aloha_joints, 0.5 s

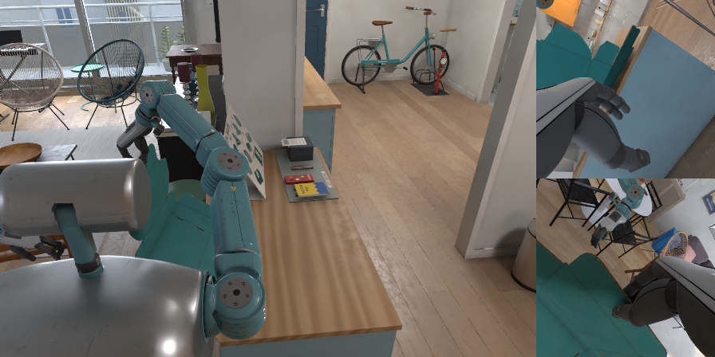R joints 117 -2 -69 44 103 -88 -42, 549 53 1228, 18 -10 -98, -1 99 -10, 0, tips 16 41 124, 20 53 125, 5 52 126. L joints 76 83 -72 102 129 -61 -92, 450 343 990, 33 -14 -93, 5 99 -13, 62, tips 15 -8 124, 21 -85 125, 4 -85 125. Torso joints 298. Base. Camera -424 -296 1737, 87 0 -50, -1 -100 -2
[1.318, 1.443, -1.253, 1.778, 2.258, -1.059, -1.611, 0.65, 0.015, -0.008, 0.124, 0.021, -0.085, 0.125, 0.004, -0.085, 0.125, 2.037, -0.042, -1.203, 0.763, 1.796, -1.532, -0.731, 0.00, 0.016, 0.041, 0.124, 0.020, 0.053, 0.125, 0.005, 0.052, 0.126, 0.298, 0.000, 0.000, 0.000]

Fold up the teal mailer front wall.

[1.318, 1.441, -1.254, 1.776, 2.257, -1.058, -1.611, 0.64, 0.015, -0.008, 0.125, 0.021, -0.085, 0.125, 0.004, -0.085, 0.125, 2.142, -0.027, -1.271, 0.884, 1.961, -1.423, -0.578, 0.00, 0.021, 0.081, 0.100, 0.019, 0.028, 0.111, 0.005, 0.036, 0.117, 0.298, 0.000, 0.000, 0.000]
